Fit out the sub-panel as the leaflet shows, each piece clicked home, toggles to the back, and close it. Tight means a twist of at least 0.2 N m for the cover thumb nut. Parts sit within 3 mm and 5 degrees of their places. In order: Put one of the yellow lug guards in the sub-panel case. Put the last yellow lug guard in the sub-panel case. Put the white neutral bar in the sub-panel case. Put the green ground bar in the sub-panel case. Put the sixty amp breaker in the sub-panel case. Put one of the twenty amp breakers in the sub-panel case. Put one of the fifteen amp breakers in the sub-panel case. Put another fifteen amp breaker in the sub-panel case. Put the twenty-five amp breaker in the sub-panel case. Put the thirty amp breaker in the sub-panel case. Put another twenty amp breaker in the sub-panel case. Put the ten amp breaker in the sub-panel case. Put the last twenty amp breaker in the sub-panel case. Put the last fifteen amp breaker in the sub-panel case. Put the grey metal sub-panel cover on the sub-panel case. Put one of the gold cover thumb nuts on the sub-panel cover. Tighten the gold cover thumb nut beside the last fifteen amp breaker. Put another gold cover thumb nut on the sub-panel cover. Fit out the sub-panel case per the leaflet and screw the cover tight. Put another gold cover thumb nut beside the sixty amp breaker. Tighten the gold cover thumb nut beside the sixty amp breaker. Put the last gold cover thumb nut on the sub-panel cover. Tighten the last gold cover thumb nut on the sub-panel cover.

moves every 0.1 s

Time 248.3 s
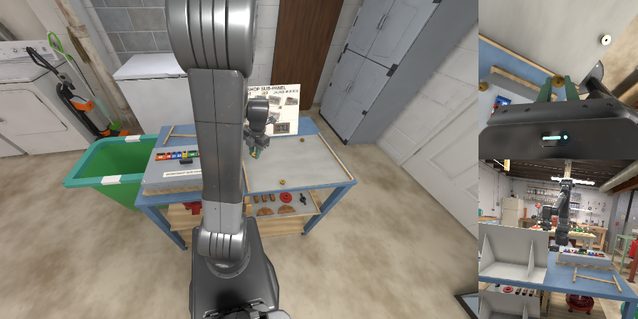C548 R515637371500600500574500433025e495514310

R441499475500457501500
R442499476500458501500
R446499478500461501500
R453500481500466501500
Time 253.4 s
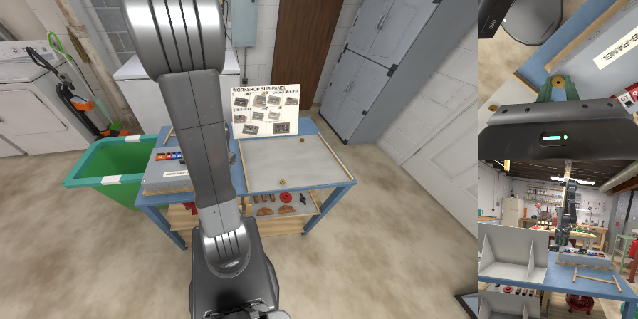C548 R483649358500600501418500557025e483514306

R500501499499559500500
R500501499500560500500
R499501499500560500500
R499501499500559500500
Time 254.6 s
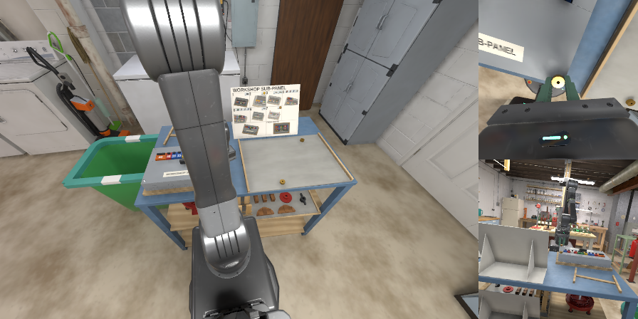C548 R483650357500600500586500551025e483514307

hold
hold
R500501501500500500510
R500501501500500500509
hold
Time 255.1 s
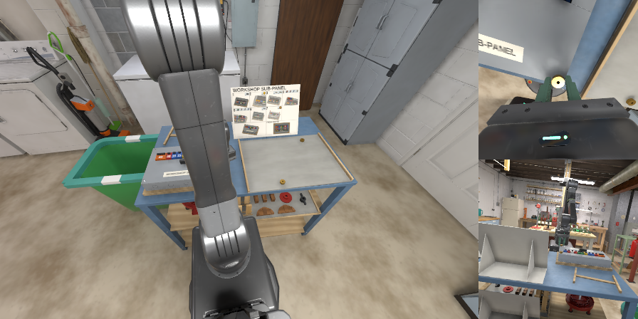C548 R483650358500600500587500550035e483514307

hold
R500500499500498500500
R500499499500488500500
R500499500500476501500
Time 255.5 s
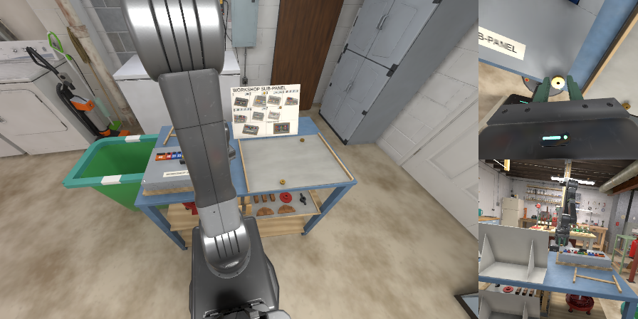C548 R483650358500600499579500561033e483514307

R500499500500462501500
R500499499500450500500
R500500499500445500500
R500500500500445500500
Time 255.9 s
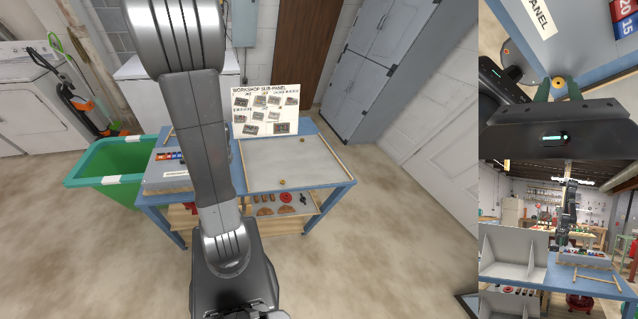C548 R483650358500600500517500599033e483514307

R500500500500445500500
R500499499500444500500
R500499499500444500500
R500499500500445500500
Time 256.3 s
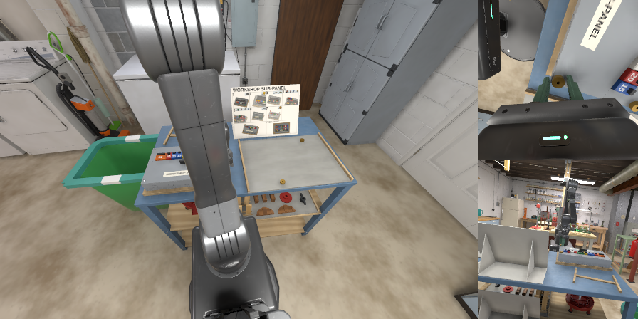C548 R483649358501600500437500578033e483514306

R500500500500445500500
R500500500499445500500
R501500499499445500500
R501499500500445500500
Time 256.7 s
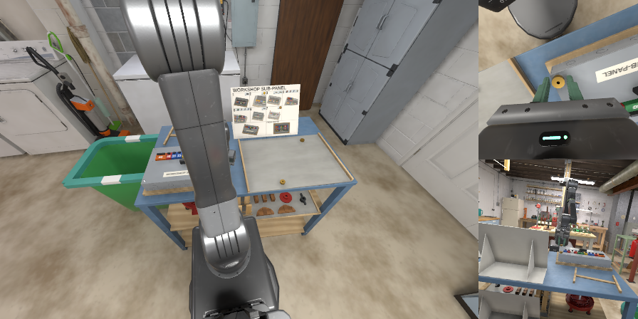C548 R483649358500600500400500505033e483514306

R500499500500444500500
R500500499500444500500
R500500499500445500500
R500499500500445500500
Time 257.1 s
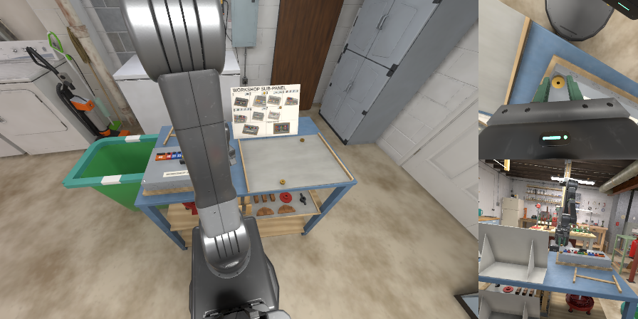C548 R483649358500600500430500428033e483514306

R500499500500445500500
R500499500500445500500
R500500499500444500500
R500500499500444500500
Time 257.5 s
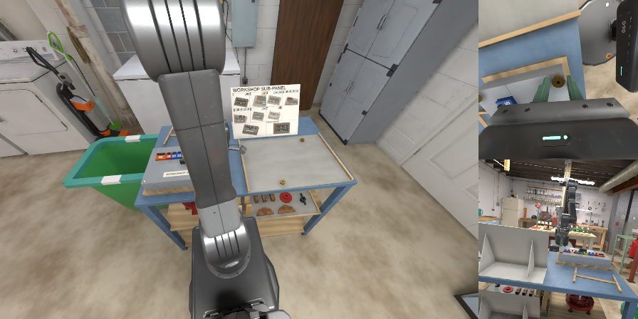C548 R483649358500600500508500400033e483514306

R500499500500445500500
R500499500500445500500
R500500499500445500500
R500500499500447500500
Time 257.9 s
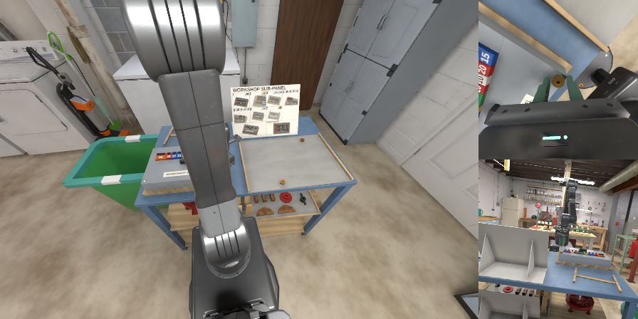C548 R483649358500600500579500439033e483514306

R500499500500456500500
R500499500500468500481
R500500500500483500500
hold
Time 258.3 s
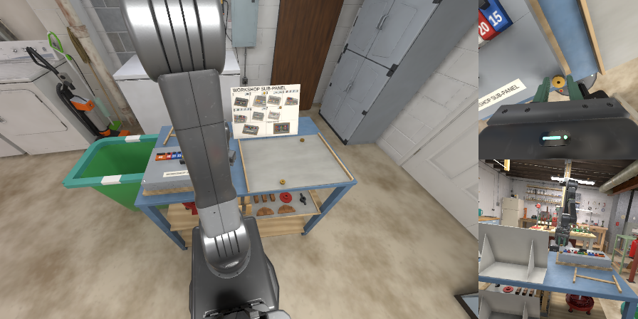C548 R483649358500600500597500475030e483514306

hold
R500499499
hold
R500499499500503500500
R500499499500516500500
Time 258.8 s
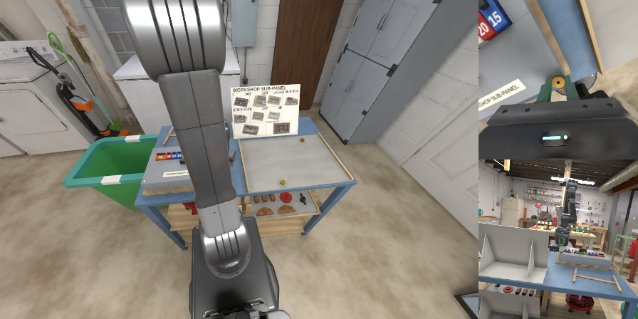C548 R483649358500600500596500473025e483514306

R500499499500532500500
R500499499500546500500
R500499499500554500500
R500499499500557500500
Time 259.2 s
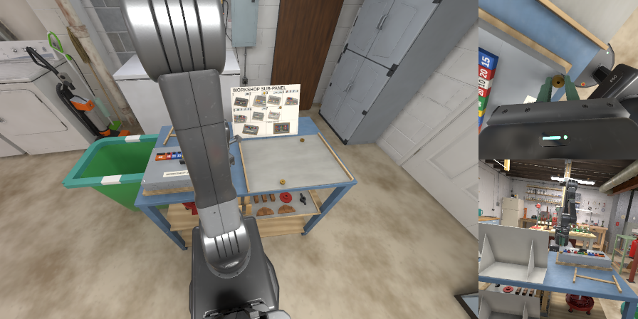C548 R483649358500600500561500421025e483514306

R500499500500558500500
R500499500500559500500
R500499500500559500500
R500499500500559500500
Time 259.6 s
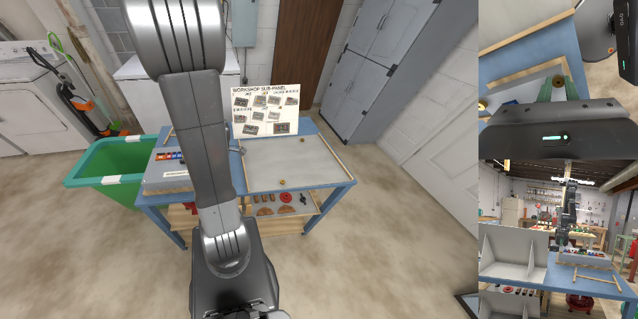C548 R483649358500600500476500403025e483514306

R500499500500558500500
R500499500500558500500
R500499500500559500500
R500499500500559500500
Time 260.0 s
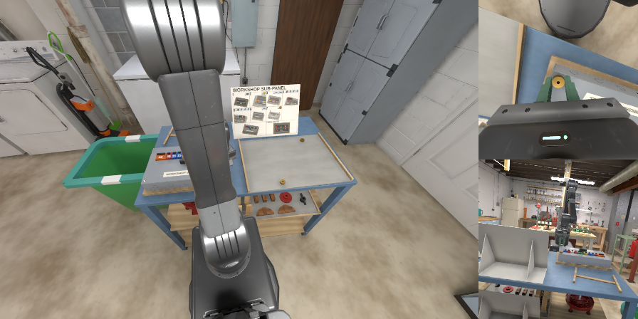C548 R483649358500600500409500458025e483514306

R500499500500559500500
R500499500500558500500
R500499500500558500500
R500499500500559500500
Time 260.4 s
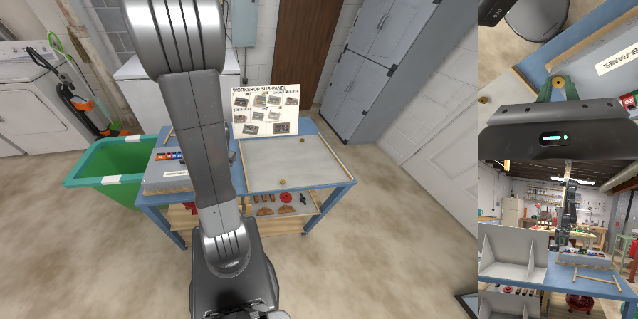C548 R483649358500600500410500544025e483514306

R500499500500559500500
R500499500500559500500
R500499500500559500500
R501499500500558500500
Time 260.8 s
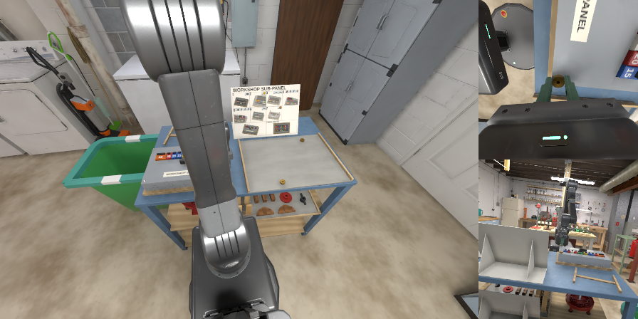C548 R483649358500600500478500598024e483514306

R501499500500558500500
R501499500500559499500
R500499500500557499500
R500499500500550500500
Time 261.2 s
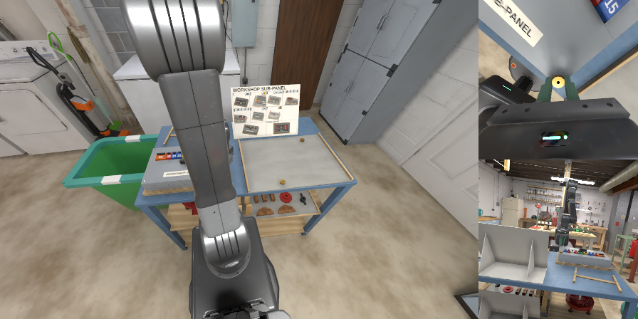C548 R483649358500600500561500579024e483514306

R500499499500540500500
R500499499500522500500
R500499499500507500500
hold
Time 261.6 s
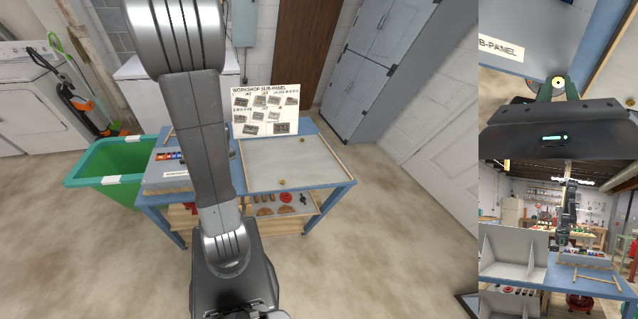C548 R483649358500600500586500551024e483514306

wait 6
R500499498500500500510
R500499498500500500509
hold
hold
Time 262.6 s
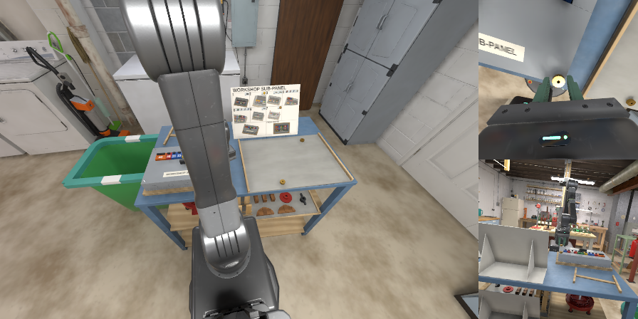C548 R483649357500600500586500551033e483514306

hold
hold
R500499500500494500500
R500499500500483500500
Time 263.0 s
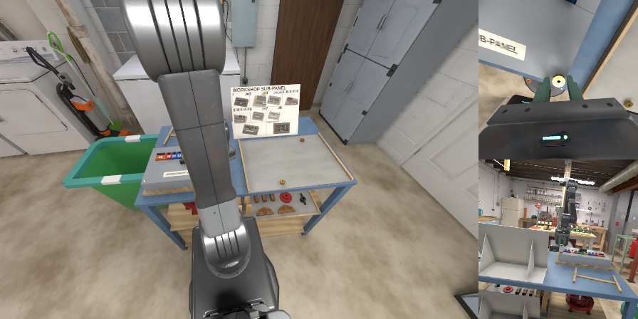C548 R483649357500600500582500557033e483514306

R501500500500468500500
R501500500500455500500
R500500499500448500500
R500500499500445500500
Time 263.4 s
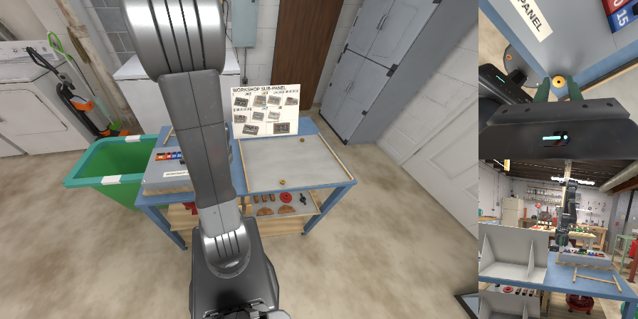C548 R483649357500600500527500596033e483514306

R500500500500444500500
R500499500500444500500
R500499500500445500500
R500500500500445500500
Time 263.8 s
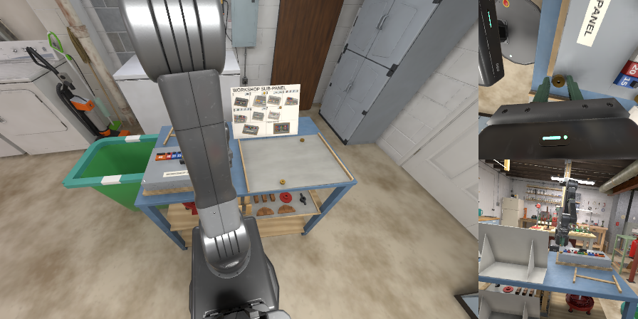C548 R483649357500600500445500584033e483514306

R500500500500445500500
R500500499499445500500
R500500499499444500500
R500500500500444500500
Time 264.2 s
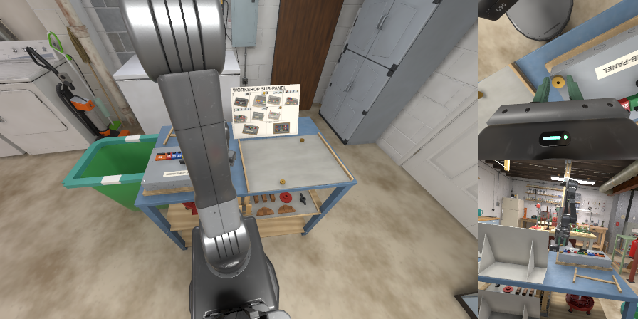C548 R483649357500600500401500514033e483514306

R500499500500445500500
R500499499500445500500
R500500500500445500500
R501500500500445500500
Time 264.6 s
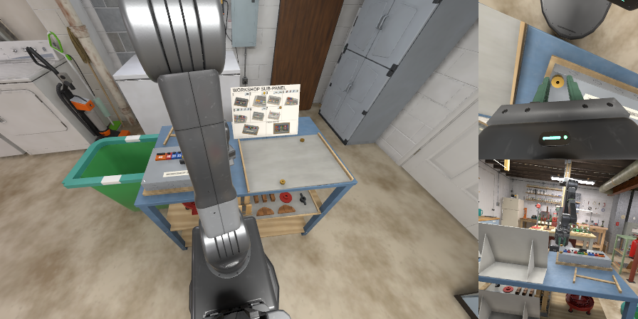C548 R483649357500600500423500436033e483514306

R501500500500444500500
R500499499500444500500
R500499499500445500500
R500500500500445500500
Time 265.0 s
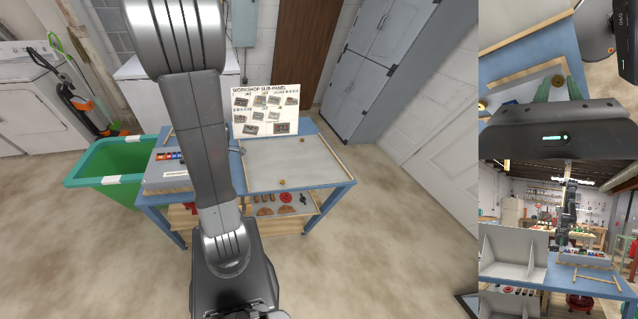C548 R483649357500600500497500400033e484513305

R500500500500445500500
R500500500500445500500
R500500499500444500500
R500500499500444500500
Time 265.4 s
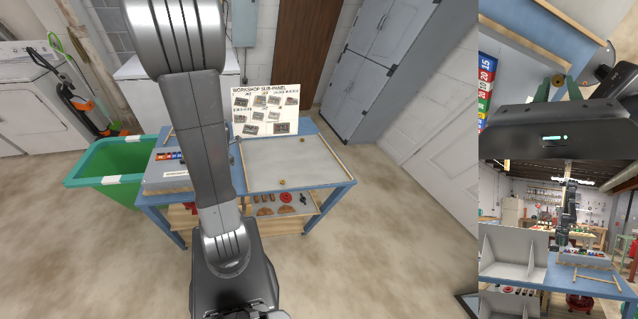C548 R483649357500600500573500432033e483514306

R500499499500451500500
R500499500500462500500
R500500500500476500481
R500500500500490500500
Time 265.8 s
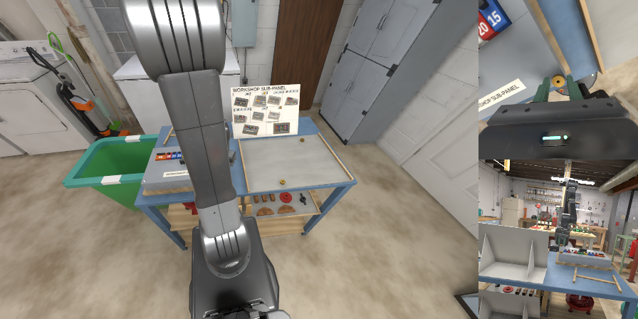C548 R483649357500600500597500475033e483514306

hold
hold
hold
R500500499
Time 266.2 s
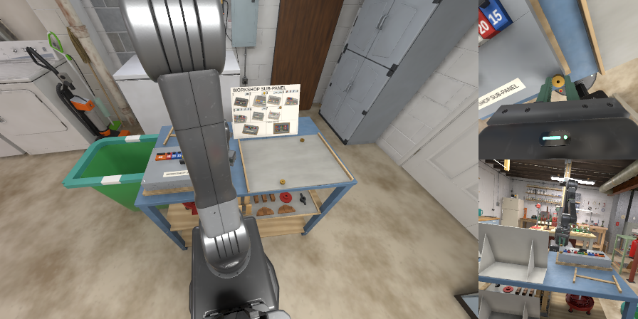C548 R483649357500600500597500475025e483514306

R500500499500507500500
R500500499500518500500
R500500499500531500500
R500500499500545500500
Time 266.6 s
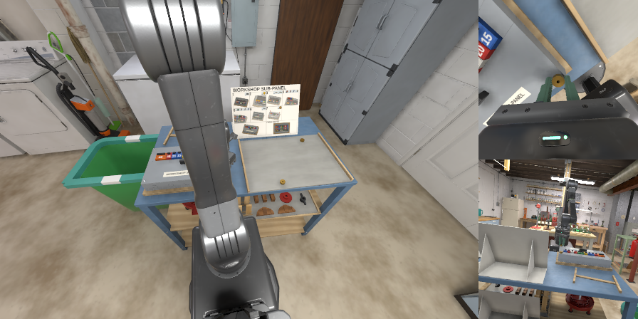C548 R483649357500600500582500443024e483514306

R500500499500553500500
R500500499500555500500
R501500499500555500500
R501500499500556500500
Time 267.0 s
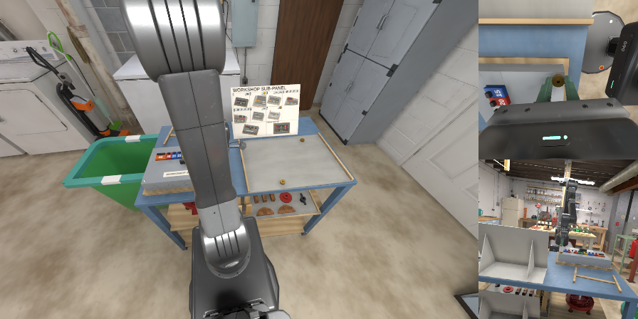C548 R483649357500600500512500401024e484514306

R501500499500556500500
R501500499500555500500
R501500499500555500500
R501500499500556500500
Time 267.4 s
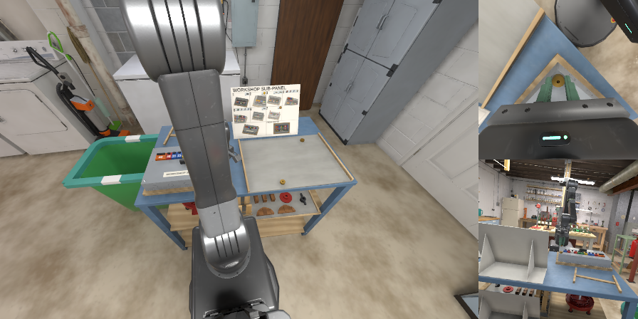C548 R483649358500600500434500425024e484514306

R500500498500556500500
R500500498500555500500
R500500498500555500500
R500500498500556500500
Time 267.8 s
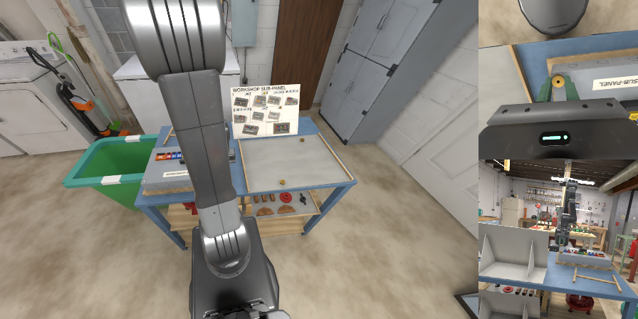C548 R483649358500600501400500500024e483514305

R500500498499556500500
R500500498499555500500
R500500498500555500500
R500500498500556500500
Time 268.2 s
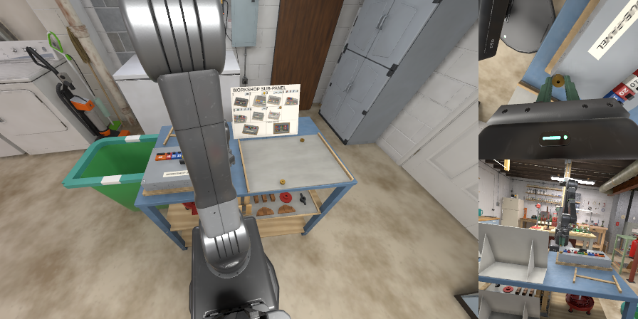C548 R483649357500600500434500575024e483514306

R500500499500556500500
R500500499500555500500
R501500499500555500500
R501500499500556500500
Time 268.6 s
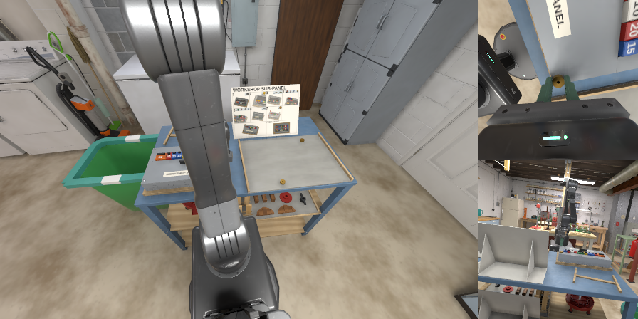C548 R483649358500600500512500599023e483514306

R501500499500556500500
R501500498500555500500
R501500498500549500500
R501500498500538500500
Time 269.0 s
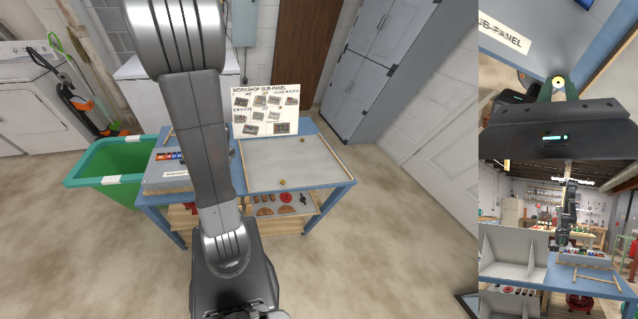C548 R483649358500600500578500563023e483514306

R501500498500524500500
R500500498500510500500
hold
hold
R501500498499500500510
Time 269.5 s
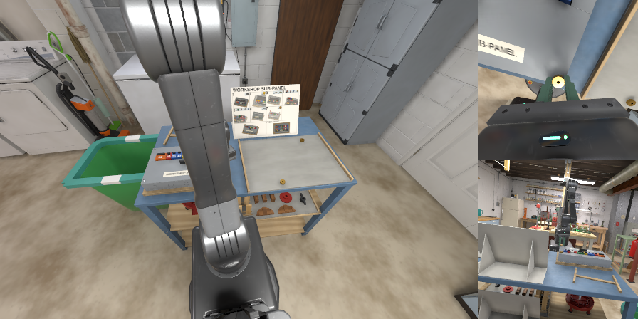C548 R483649358500600500587500550023e483514306

hold
hold
hold
hold
hold
